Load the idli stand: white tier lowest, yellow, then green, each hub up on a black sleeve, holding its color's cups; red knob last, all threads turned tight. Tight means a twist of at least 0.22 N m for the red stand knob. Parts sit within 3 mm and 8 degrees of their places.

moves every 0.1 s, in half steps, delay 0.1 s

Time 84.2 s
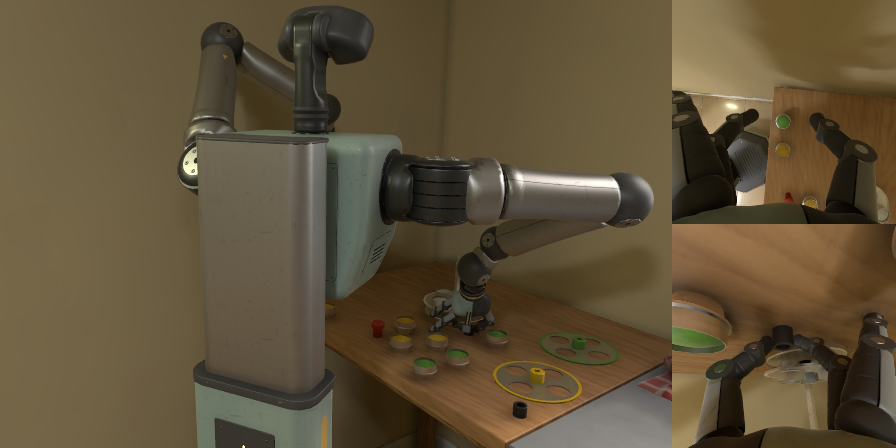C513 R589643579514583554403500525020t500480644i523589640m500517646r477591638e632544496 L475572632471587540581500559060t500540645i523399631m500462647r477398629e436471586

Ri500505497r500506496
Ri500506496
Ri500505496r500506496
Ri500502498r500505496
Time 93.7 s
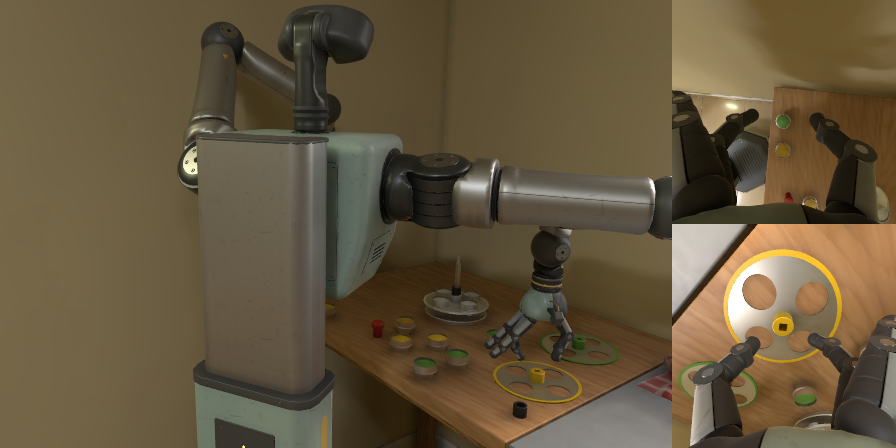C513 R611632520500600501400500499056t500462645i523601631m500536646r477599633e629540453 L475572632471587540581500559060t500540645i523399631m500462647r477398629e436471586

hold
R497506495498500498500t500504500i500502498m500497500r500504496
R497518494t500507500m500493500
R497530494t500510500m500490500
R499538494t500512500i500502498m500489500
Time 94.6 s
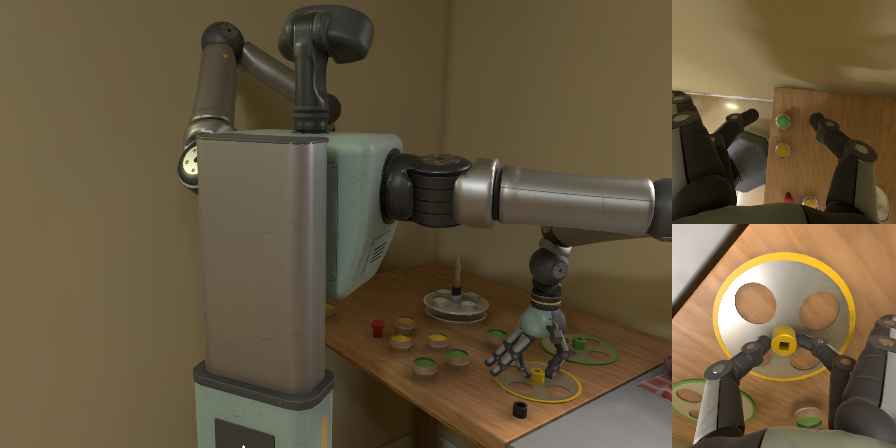C513 R611641519500600500400500498028t500476645i523600632m500522646r477598633e629540455 L475572632471587540581500559060t500540645i523399631m500462647r477398629e436471586

R498498500t500506499i500502499m500492499r500503498
Rt500508498i500498502m500489497r500499501
Ri500493506m500488497r500496503
Rt500508498i500492506m500488496r500493505
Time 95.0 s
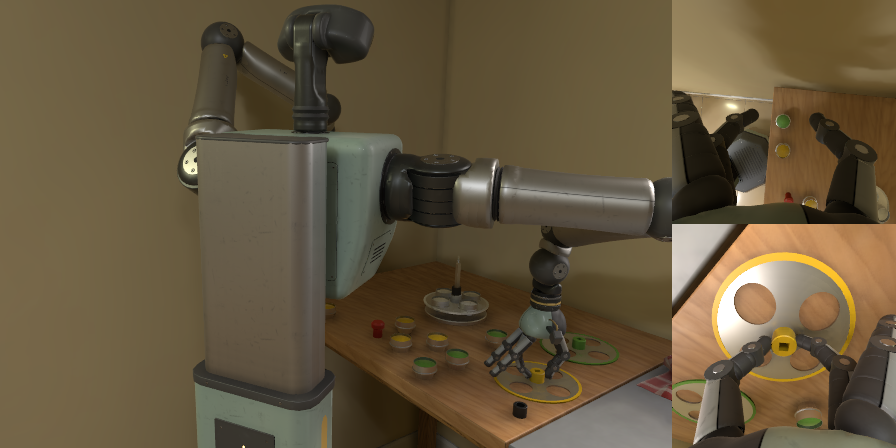C513 R611642519500600500400500498025t500477644i523598634m500520646r477597634e629540455 L475572632471587540581500559060t500540645i523399631m500462647r477398629e436471586

Rt500509498i500493505r500493505
Ri500494504m500487496r500493504
R498496500t500509497i500493504r500493504
R496486499i500494504m500486495r500493504
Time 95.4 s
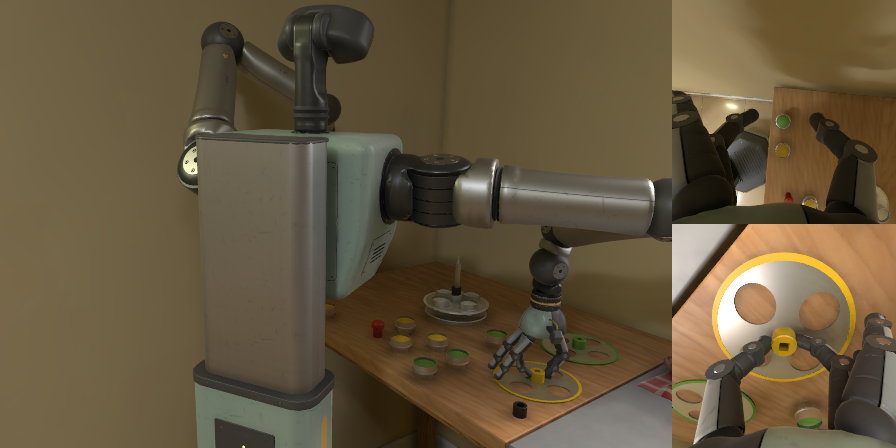C513 R612641519500600500400500498024t500478645i523589640m500520646r477588640e629540455 L475572632471587540581500559060t500540645i523399631m500462647r477398629e436471586

R496472499t500509497i500494503r500493504
R495446503t500510496i500495503m500484494r500493503
R492424511500496500500
R485422536500490500500t500512496i500497502m500482493r500496502
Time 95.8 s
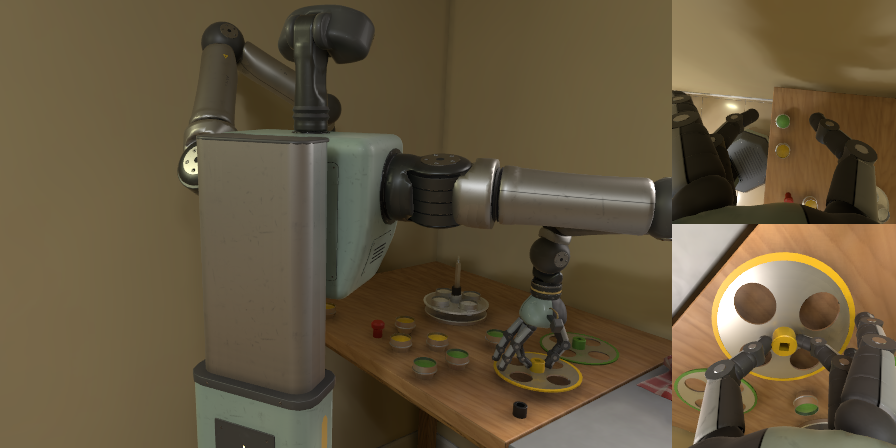C513 R611631520500600500400500498024t500478644i523583643m500520646r477580644e629539453 L475572632471587540581500559060t500540645i523399631m500462647r477398629e436471586

R477432563498484500500t500513496i500498501m500480492
R472438583498478500500m500479492e520454602
R468440588500476500500i500500499e512442603
R468440588500476500500e502428601
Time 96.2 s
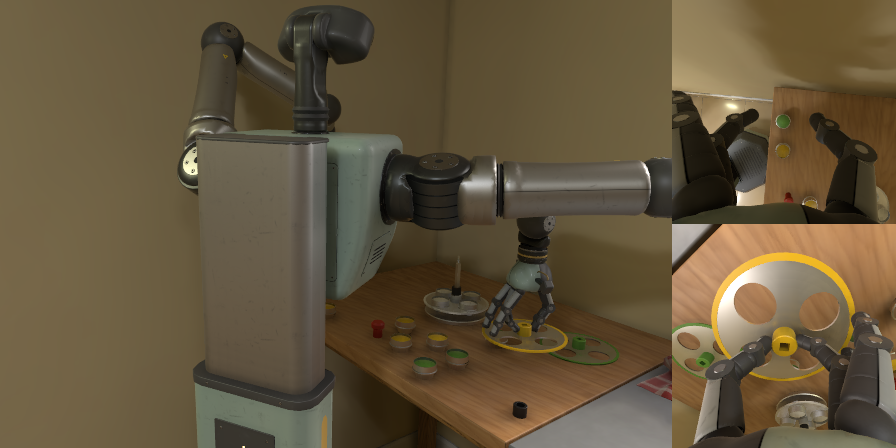C513 R606618537500600500402500483024t500478645i523580644m500520646r477578645e632530472 L475572632470587540581500559060t500540645i523399631m500462647r477398629e436472586

R466440588500478500500i500499500e492424602
R468440588500478500500i500497501e480418598
R468444588500476500500e473428593
R465450590502476500500e467444592
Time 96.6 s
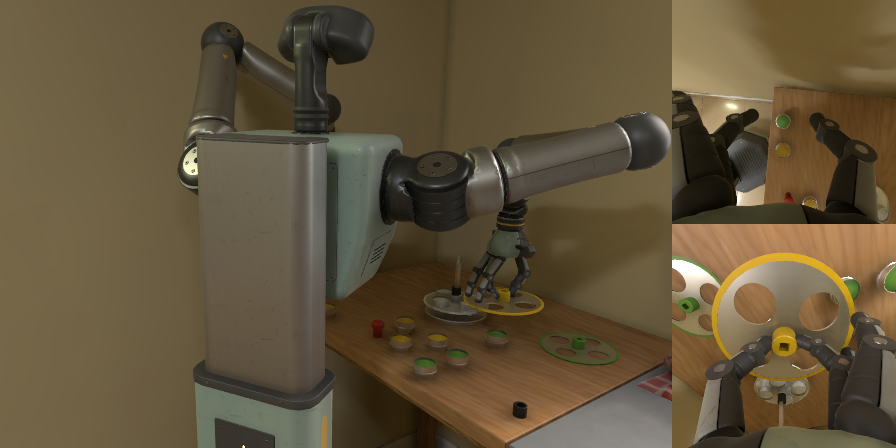C513 R599605557500600499406500466024t500478645i523578645m500520646r477578645e629513493 L475571632471587541581500559060t500540645i523399631m500462647r477398629e436471586

R461458592502478500500e459446591
R459464595502480500500e451446594
R454470597500480500500e446460596
R453474594500480500500e445478593
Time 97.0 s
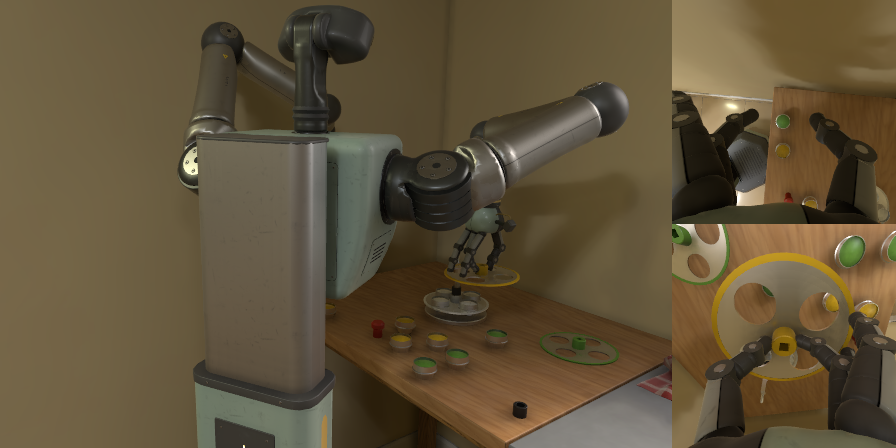C513 R591598578500600499413500451024t500478645i523578645m500520646r477578645e619503513 L475572632471587540581500559060t500540645i523399631m500462647r477398629e436471586

R454478597502482500500e441486591
R456484599502486500500
R458492599502492500500
R461498596502494498500
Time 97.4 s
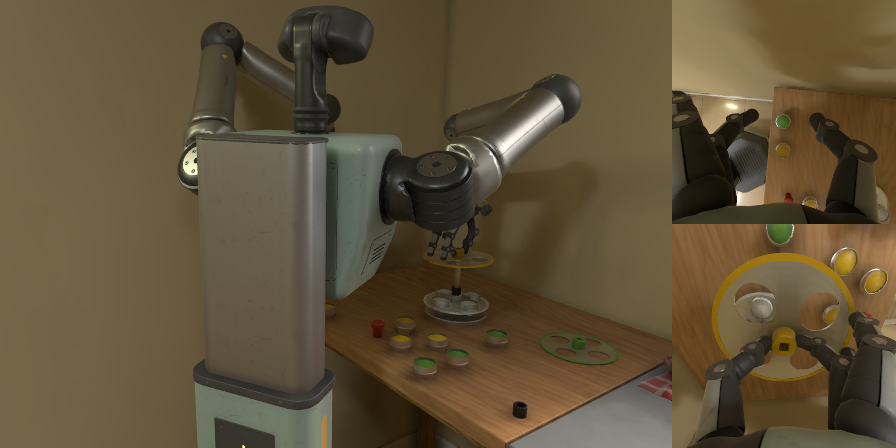C513 R582595597500600499418499443024t500478645i523578645m500520646r477578645e609501528 L475572632471587540581500559060t500540645i523399631m500462647r477398629e435471586

R463500590
R473502565502498500500
R485502536
R496500516
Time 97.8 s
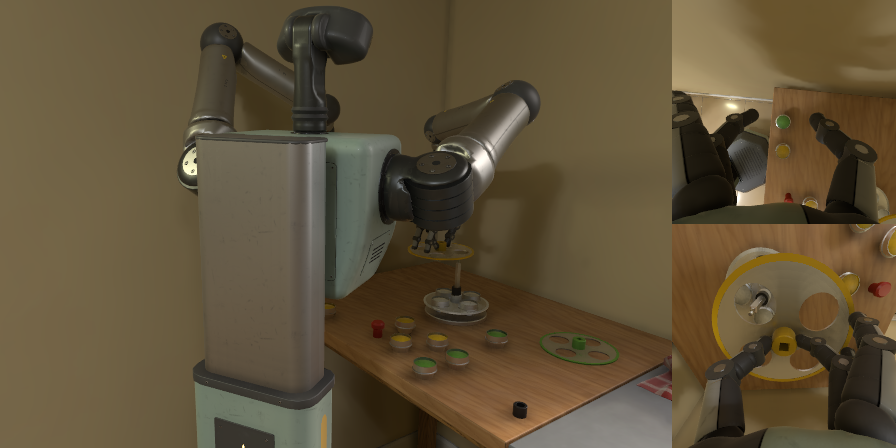C513 R575596615500600500420500441024t500478645i523578645m500520646r477578645e594503544 L475572632471587540581500559060t500540645i523399631m500462647r477398629e435471586

hold
R501498496
hold
hold
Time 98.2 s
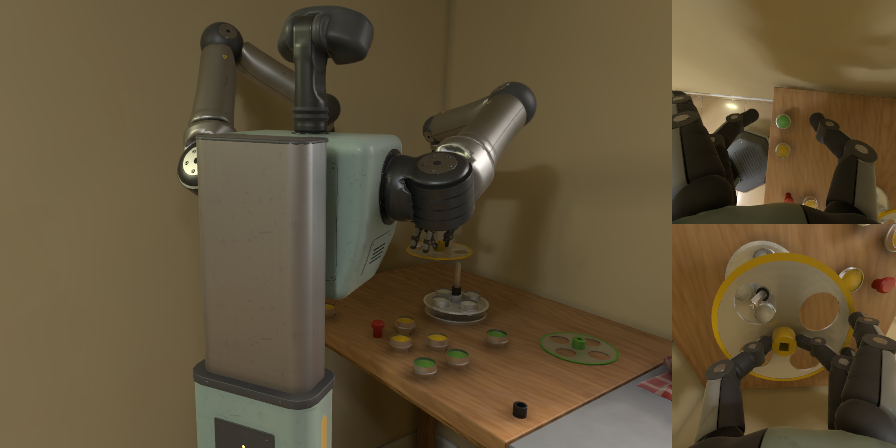C513 R575596615500600500420500441024t500478645i523578645m500520646r477578645e593504545 L475572632471587540581500559060t500540645i523399631m500462647r477398629e435471585

hold
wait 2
R503498496
hold
R501498496
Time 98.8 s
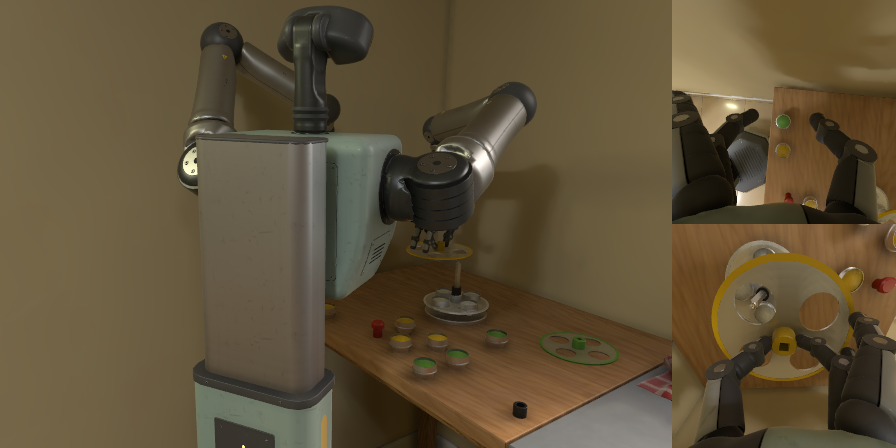C513 R575597615500600500420500441024t500478645i523578645m500520646r477578645e594504545 L475572632471587540581500559060t500540645i523399631m500462647r477398629e435471585

hold
hold
R511496495
R523498495
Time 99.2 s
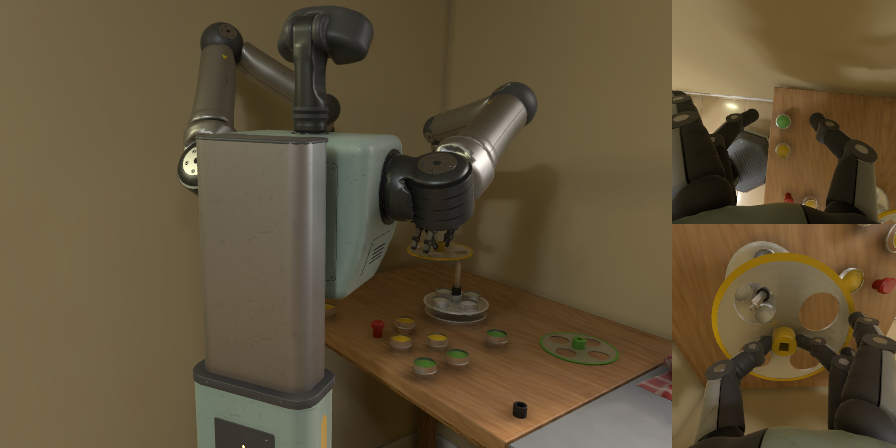C513 R575597615500600500420500441024t500478645i523578645m500520646r477578645e594504545 L475572632471587540581500559060t500540645i523399631m500462647r477398629e435471585

R537498493500498500500
R545500492
R545502492
R539504493
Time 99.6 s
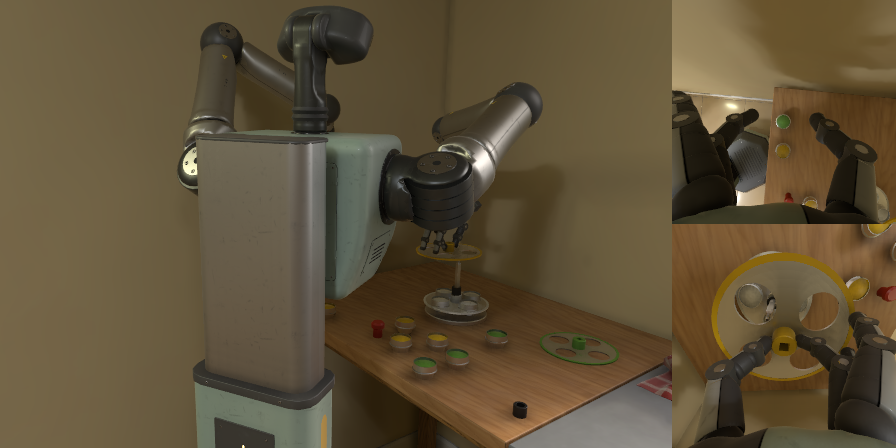C513 R583597614500600500420500440024t500478645i523578645m500520646r477578645e596504543 L475572632471587540581500559060t500540645i523399631m500462647r477398629e435471585

R523506495
R506510497
R500516498
R498520498e495508509
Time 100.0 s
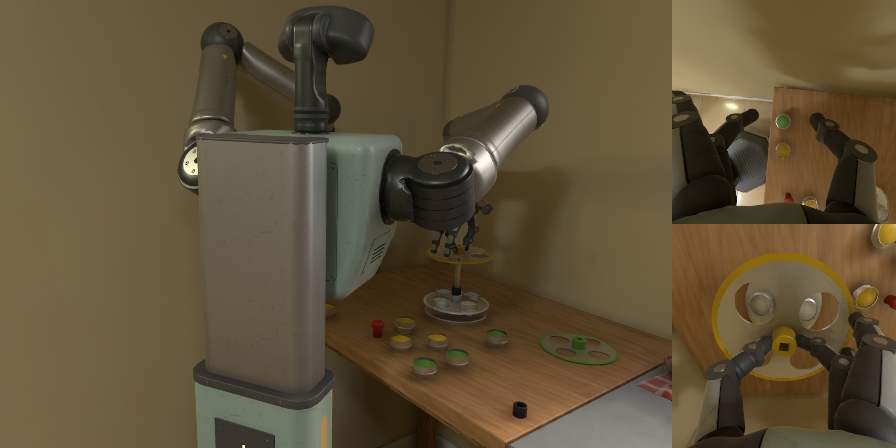C513 R589599614500600500420500440024t500478645i523578645m500520646r477578645e599506542 L475572632471587540581500559060t500540645i523399631m500462647r477398629e435471585

R498522498
R498522498
R499518496
R501512496
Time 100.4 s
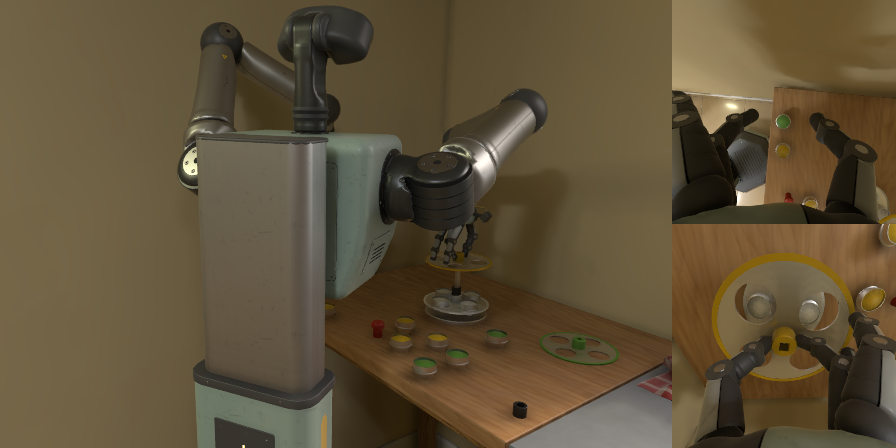C513 R588605614500600500420500440024t500478645i523578645m500520646r477578645e599508543 L475572632471587540581500559060t500540645i523399631m500462647r477398629e435471586

hold
R498498498
hold
hold
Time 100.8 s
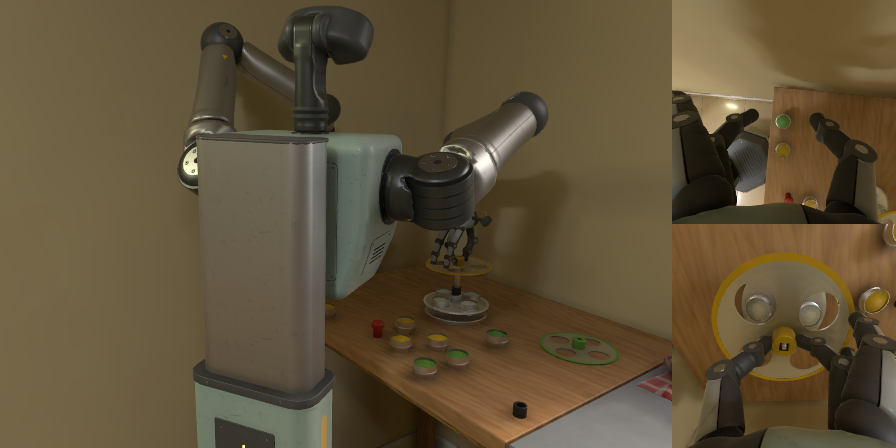C513 R589606614500600500420500440024t500478645i523578645m500520646r477578645e599509543 L475572632471587540581500559060t500540645i523399631m500462647r477398629e435471585

hold
hold
R500510498
R500524498500498500500
R498540498
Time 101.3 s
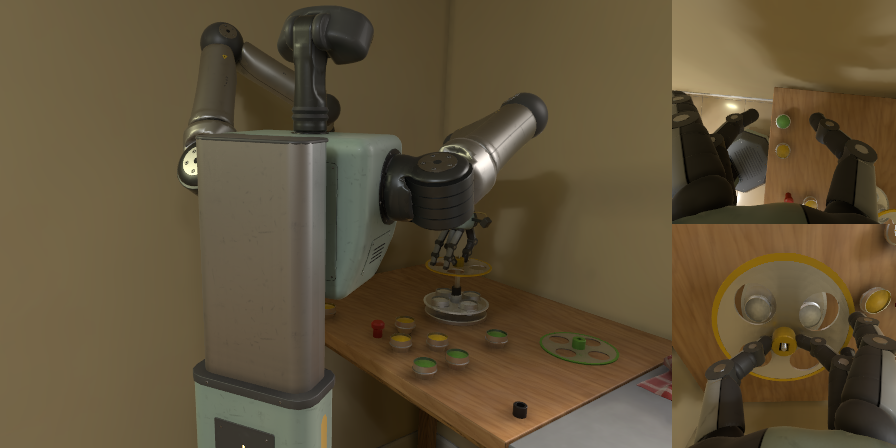C513 R589609614500600500421500439024t500478645i523578645m500520646r477578645e599510543 L475572632471587540581500559060t500540645i523399631m500462647r477398629e435471585

R498550500500498500500
R500550498500498500500
R498542498
R498526498502498500500
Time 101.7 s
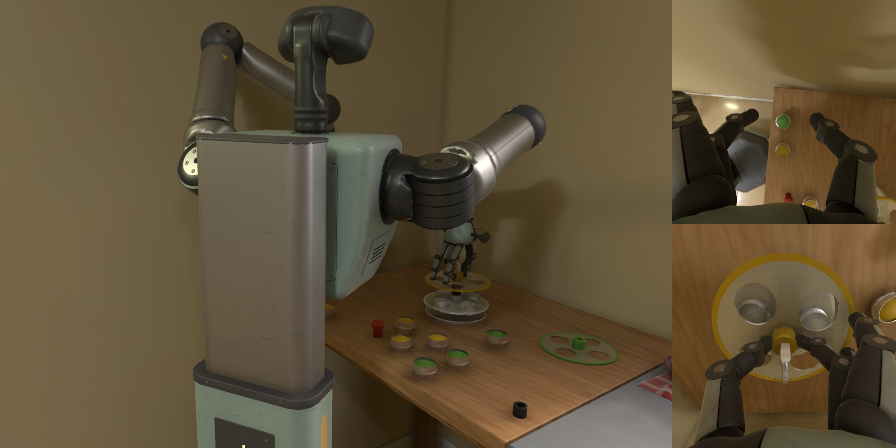C513 R588620614500600500421500438024t500478645i523578645m500520646r477578645e600517546 L475572632471587540581500559060t500540645i523399631m500462647r477398629e435471586

R498512498
hold
hold
hold
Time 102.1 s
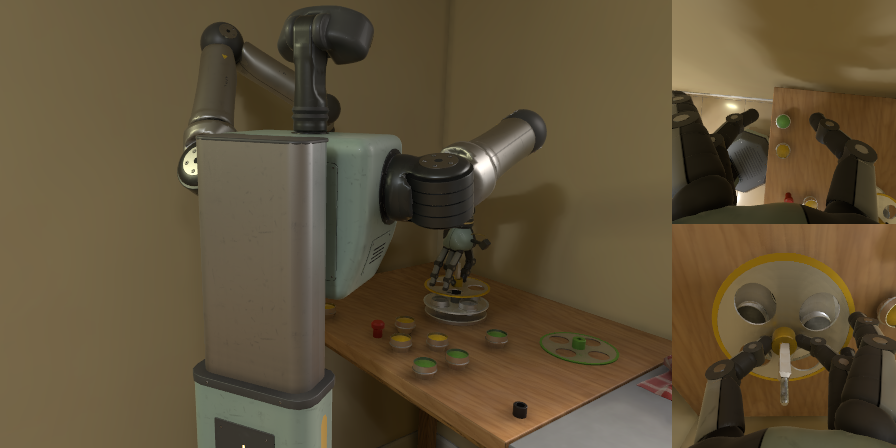C513 R588622614500600500422500438024t500478645i523578645m500520646r477578645e600518546 L475572632471587540581500559060t500540645i523399631m500462647r477398629e435471585

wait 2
R498500498t500507498m500489496
R498500498500500502500t500499500m500499500
Rm500501500
hold
Rt500499500m500501500
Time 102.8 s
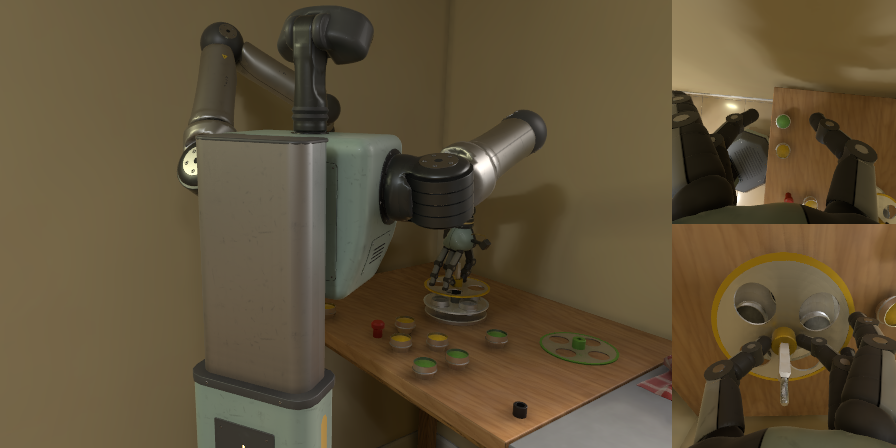C513 R588622614499600500422499438027t500476645i523578645m500521646r477578645e600518545 L475572632471587540581500559060t500540645i523399631m500462647r477398629e435471586

R500498498m500501500
R503490492t500495500i500502499m500505500r500502499
R508480485t500490500i500512494m500509500r500513493
R520468472t500489500i500514492m500511500r500518489
R526462461t500488500i500516490m500512500r500518488
